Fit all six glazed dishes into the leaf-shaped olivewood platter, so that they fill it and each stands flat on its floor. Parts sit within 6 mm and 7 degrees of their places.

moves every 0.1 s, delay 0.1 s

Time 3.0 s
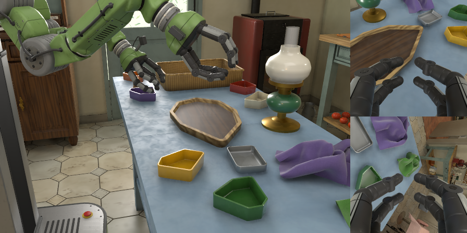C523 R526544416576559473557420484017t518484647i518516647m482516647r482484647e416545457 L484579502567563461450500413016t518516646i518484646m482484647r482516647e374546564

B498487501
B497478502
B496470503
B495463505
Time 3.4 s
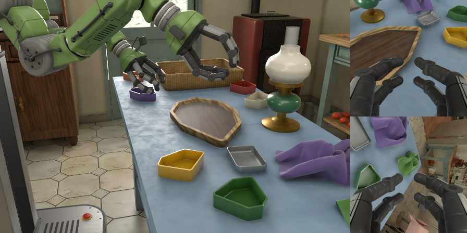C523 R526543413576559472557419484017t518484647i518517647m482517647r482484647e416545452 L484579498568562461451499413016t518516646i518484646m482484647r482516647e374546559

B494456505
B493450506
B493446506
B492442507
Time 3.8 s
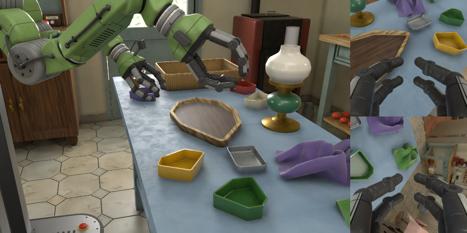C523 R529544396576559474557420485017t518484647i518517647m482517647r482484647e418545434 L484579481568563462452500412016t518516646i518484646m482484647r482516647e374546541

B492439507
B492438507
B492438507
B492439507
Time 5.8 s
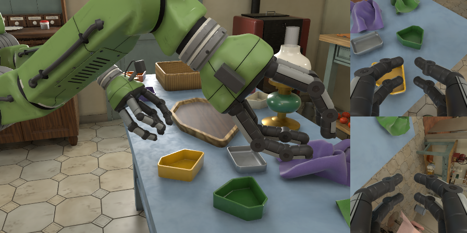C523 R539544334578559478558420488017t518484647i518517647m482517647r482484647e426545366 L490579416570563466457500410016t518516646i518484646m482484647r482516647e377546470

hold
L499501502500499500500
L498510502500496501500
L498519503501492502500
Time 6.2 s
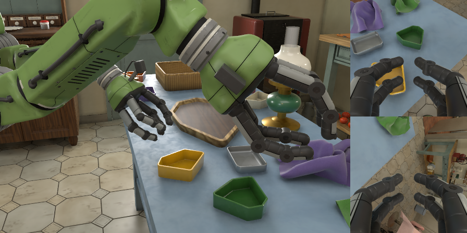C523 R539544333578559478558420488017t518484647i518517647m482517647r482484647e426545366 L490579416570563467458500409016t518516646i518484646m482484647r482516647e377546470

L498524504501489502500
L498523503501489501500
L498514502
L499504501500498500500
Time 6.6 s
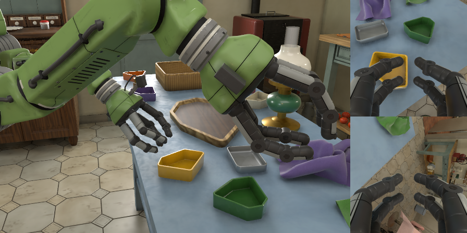C523 R539544333578559478558420488017t518484647i518517647m482517647r482484647e426545366 L490589418572565477470500404016t518516646i518484646m482484647r482516647e377547470

hold
hold
hold
hold
L511506498500500501500
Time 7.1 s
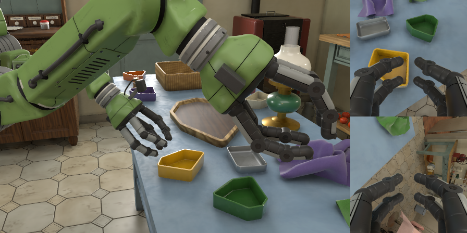C523 R539544333578559478558420488017t518484647i518517647m482517647r482484647e426545366 L490590418573565479472500404016t518516646i518484646m482484647r482516647e378547470

L522513495
L525517493
L520518494
L514518496
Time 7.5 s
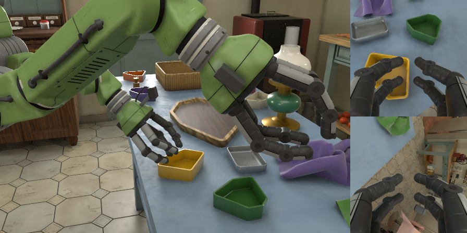C523 R539544333578559478558420488017t518484647i518517647m482517647r482484647e426545366 L497595416572566479472500404016t518516646i518484646m482484647r482516647e385548466

L507517498
L502514500
L499510501
L499505501
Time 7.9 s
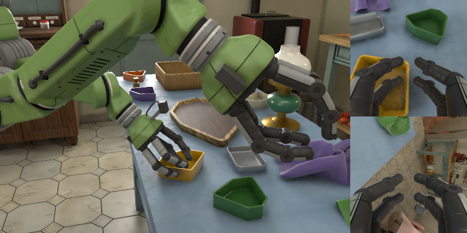C523 R539544333578559478558420488017t518484647i518517647m482517647r482484647e426545366 L502602414572566479472500404016t518516646i518484646m482484647r482516647e389548463

hold
hold
hold
Lt500496500i500504500m500505500r500495500
hold
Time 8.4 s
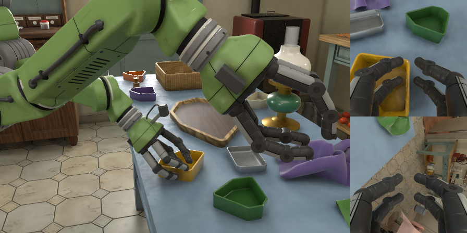C523 R539544333578559478558420488017t518484647i518517647m482517647r482484647e426545366 L502604414572566479472500404016t518516646i518484646m482484647r482516647e390549463

Lt500496500i500505500m500505500r500495500
Lt500496500i500505500m500506500r500494500
Lt500496500i500505500m500506500r500495500
Lt500496500i500505500m500506500r500494500
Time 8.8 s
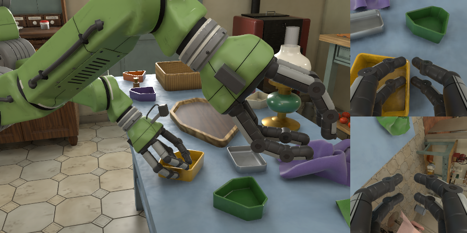C523 R539544333578559478558420488017t518484647i518517647m482517647r482484647e426545366 L502604414572566479472500404006t518511646i518489646m482489647r482511647e390549463

Lt500496500i500505500m500501499r500495499
Lt500496500i500504500m500500499r500499499
L499497500t500498499i500504498m500508497r500493497
L499492500t500489494i500517491m500522490r500480490
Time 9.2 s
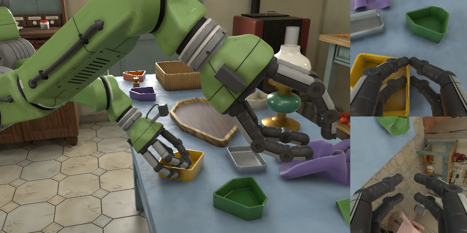C523 R539544333578559478558420488017t518484647i518517647m482517647r482484647e426545366 L502603414572566479472500404000t518507647i518493647m482490647r482508647e390549463

L499485501t500480487i500530480m500535479r500467479
L499477503t500474482i500537471m500542469r500459469
L500473512501500499500t500475483i500536472r500460470
L500476526502500499500i500536473
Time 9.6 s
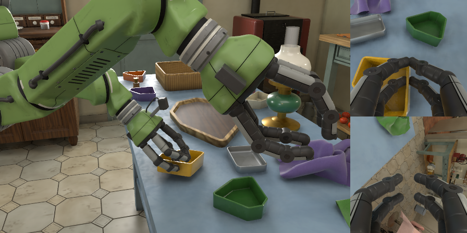C523 R539544333578559478558420488017t518484647i518517647m482517647r482484647e426545366 L502598415572566479472500404000t518505645i518495645m482492647r482506646e389548464

L501482541503501499500t500476484
L501486554503501499500
L501490561503500499500
L502493563504500499500
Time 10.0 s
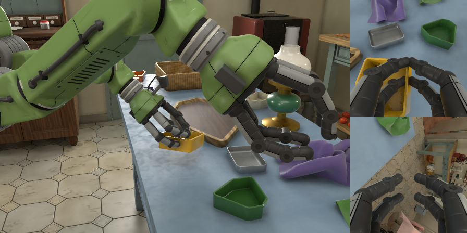C523 R539544333578559479558420488017t518484647i518517647m482517647r482484647e426545366 L502590431572566480471503404000t518505645i518495645m482492647r482506646e383547467

L502495563504500499500
L502494563504499498500r500461471
L502495563504499498500
L502496563504500499500
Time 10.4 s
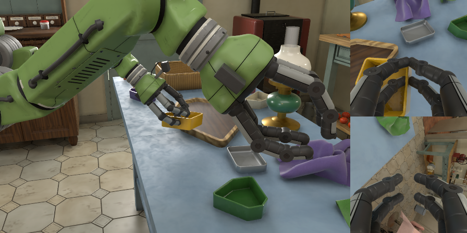C523 R539544333578559478558420488017t518484647i518517647m482517647r482484647e426545366 L503587458573566483471508405000t518505645i518495645m482492647r482506646e380546467

L502496563504500499500
L502497563504500499500
L502498563505500499500
L501499563505500498500
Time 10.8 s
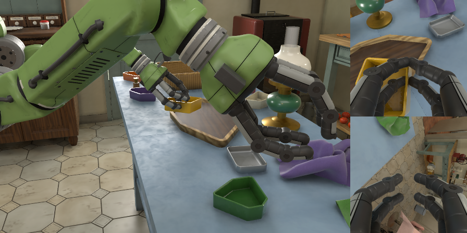C523 R539544333578559478558420488017t518484647i518517647m482517647r482484647e426545366 L504586485575565485470513405000t518505645i518495645m482492647r482506646e385547468

L501499562504499498500
L501501561504499499500
L501502553
L501503538503500499500
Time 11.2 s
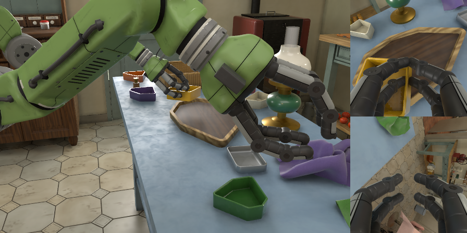C523 R539544334578559478558420488017t518484647i518517647m482517647r482484647e426545366 L505586512576564489470519406000t518505645i518495645m482492647r482506646e394546475

L500503522
hold
L498499500
hold
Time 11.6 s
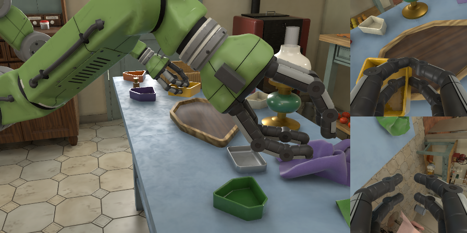C523 R539544334578559478558420488017t518484647i518517647m482517647r482484647e426545366 L506588524577563490470521407000t518505645i518495645m482492647r482506646e399545480

hold
hold
L509505497502500499500
L519510493504501497500
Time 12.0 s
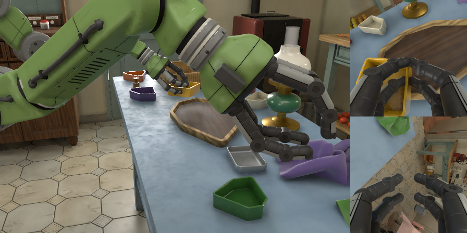C523 R539544334578559478558420488017t518484647i518517647m482517647r482484647e426545366 L505588523577564490470521407000t518505645i518495645m482492647r482506646e398545480

L521513493
L517514496
L511513498
L506511499
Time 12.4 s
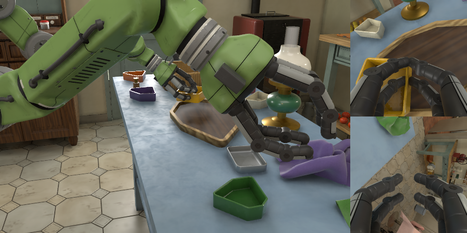C523 R539544334578559478558420488017t518484647i518517647m482517647r482484647e426545366 L514593521578562491470525408000t518505645i518495645m482492647r482506646e403545482

L502510500
L499509500
L498507501
L498506503
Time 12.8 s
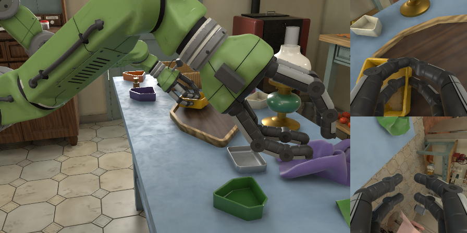C523 R539544334578559478558420488017t518484647i518517647m482517647r482484647e426545366 L516598521578562491470525408000t518505645i518495645m482492647r482506646e405545482

L498505503
L498504501
hold
hold
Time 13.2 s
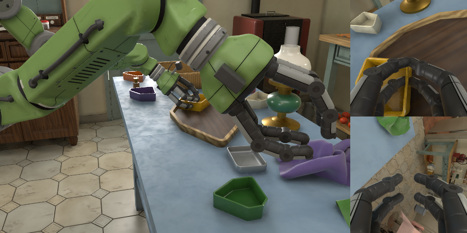C523 R539544334578559478558420488017t518484647i518517647m482517647r482484647e426545366 L515601522578562491470525408000t518505645i518495645m482492647r482506646e405545483

R498500503495496501500 L499501500t500479486i500533476m500538473r500464475
R497501506488492503500 Lt500491494i500517489m500521487r500481488
R495503511480487506500 Lt500506500i500496499m500500497r500502498
R494505515474483508500 Lt500511502i500488502m500491500r500510501
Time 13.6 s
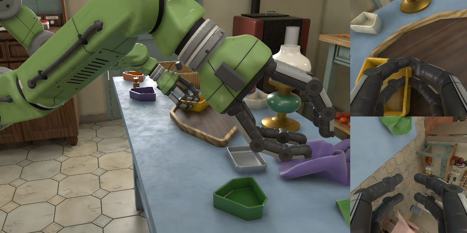C523 R539544335578559478560420498017t518484647i518517647m482517647r482484647e425545366 L515601522578562492470525408000t518506645i518496645m482492647r482506646e405545483

R494507516471481509500 Lm500491500r500512502
R494509516470480510500 Li500491502m500491501r500511502
R493510516470480510500 Lm500497501r500504501
R493511516470480511500 L499497500
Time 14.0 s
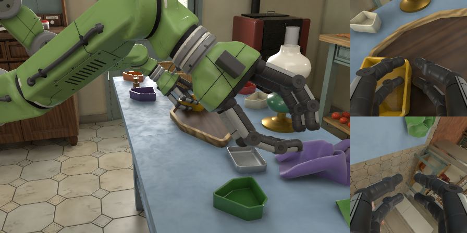C523 R536547341576559474563438546017t518484647i518517647m482517647r482483647e421546369 L515601522578562491470525408015t518516646i518485647m482483646r482517647e405545483

R494512516470480511500 L499493500m500501500r500498500
R494512516470479511500 L499488500
R493512516471479511500 L500479501
R493512516471480512500 L501471504
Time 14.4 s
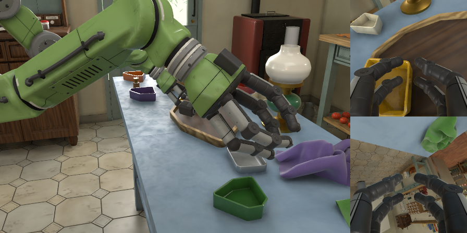C523 R534553348575559471550478584017t518484647i518517647m482517647r482483647e416546371 L515599522578562492470525408017t518516647i518484647m482483647r482517647e405545483

R493512516471480512500 L506466515
R494512517470480512500 L511465527
R494512517470480513500 L517468540
R494513517471480513500 L519476547
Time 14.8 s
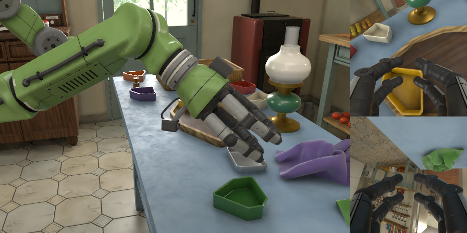C523 R531558355574558467522525594017t518484647i518517647m482517647r482483647e412546371 L518585528578562492470525408017t518516647i518483647m482483647r482516647e408542486

R494513516472480513500 L516485540
R494513516471480514500 L510494527
R493512516471480514500 L504497513
R493513515472480514500
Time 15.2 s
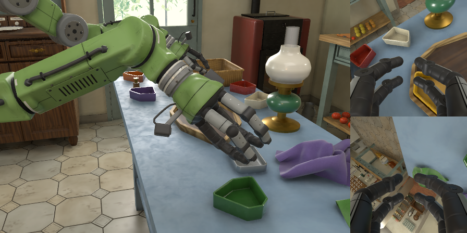C523 R529564362573558464487564576017t518484647i518517647m482517647r482483647e409546372 L525579545578562491470525408017t518516647i518483647m482483647r482516647e418534499

R493513515472480515500
R493514515472480515500
R494514516471480515500
R494514516472481515500 L500500500
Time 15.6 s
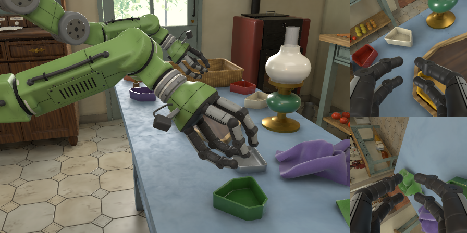C523 R526569369572557461454582534017t518484647i518517647m482517647r482483647e408546372 L525578546578562491470525408017t518516647i518483647m482483647r482516647e419533500

R494514516472481516500
R494514515472481517500
R494514515472480517500
R494515516473480517500
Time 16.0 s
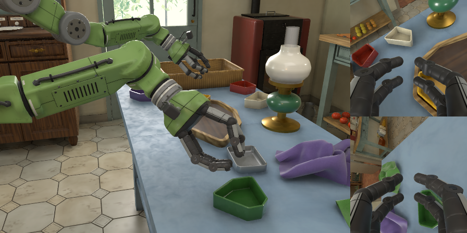C523 R524576376570556456432572483017t518484647i518517647m482517647r482483647e409545372 L525579546578562491470525408017t518516647i518483647m482483647r482516647e419533500

R493516516473481517500
R494515516473481517500
R494516515473481517500
R495516514475482517500
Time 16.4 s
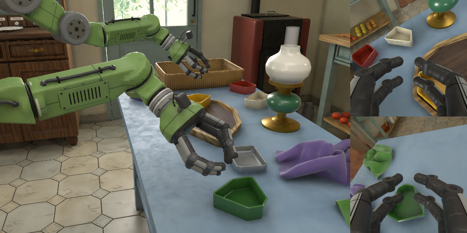C523 R521582383569555453429537440017t518484647i518517647m482517647r482483647e411545374 L525579546578562491470525408017t518516647i518483647m482483647r482516647e419533500

R495514511481486513500
R496511507487491509500
R498506503493495505500
hold
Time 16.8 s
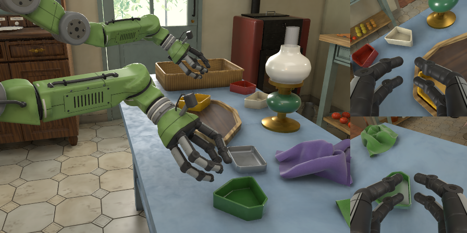C523 R520589388568554451440502420017t518484647i518517647m482517647r482483647e414545376 L525579546578562491470525408017t518516647i518483647m482483647r482516647e419533500

hold
R499499499
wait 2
L499499498
R499500498 L499498497
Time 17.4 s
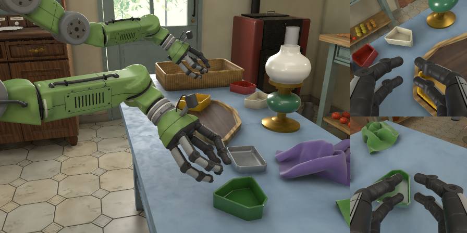C523 R519589389568554451442500419017t518484647i518517647m482517647r482483647e414544376 L525579546578562491470525408017t518516647i518483647m482483647r482516647e419533500

hold
hold
hold
R509506492
